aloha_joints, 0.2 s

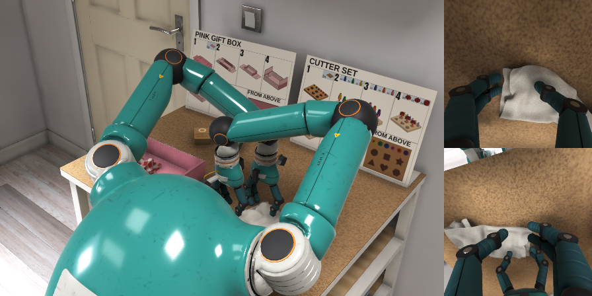R joints 146 31 -89 117 106 -75 36, 328 68 79, 11 -2 -99, 22 98 0, 32, tips 0 -25 145, 12 24 146, -12 24 147. L joints 143 50 -111 111 -70 61 -20, 446 46 20, -1 -2 -100, -18 -98 2, 54, tips 0 36 146, 12 -35 147, -12 -35 147. Torso joints 344. Base. Camera -496 -550 897, 67 53 -53, 62 -78 0
[2.498, 0.868, -1.932, 1.945, -1.214, 1.059, -0.350, 0.43, 0.000, 0.036, 0.146, 0.012, -0.035, 0.147, -0.012, -0.035, 0.147, 2.549, 0.547, -1.549, 2.044, 1.852, -1.306, 0.627, 0.25, 0.000, -0.025, 0.145, 0.012, 0.024, 0.146, -0.012, 0.024, 0.147, 0.344, 0.000, 0.000, 0.000]

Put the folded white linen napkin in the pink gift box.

[2.491, 0.865, -1.935, 1.945, -1.222, 1.052, -0.346, 0.43, 0.000, 0.036, 0.146, 0.012, -0.035, 0.147, -0.012, -0.035, 0.147, 2.549, 0.547, -1.550, 2.044, 1.852, -1.306, 0.627, 0.25, 0.000, -0.025, 0.145, 0.012, 0.024, 0.146, -0.012, 0.024, 0.147, 0.344, 0.000, 0.000, 0.000]
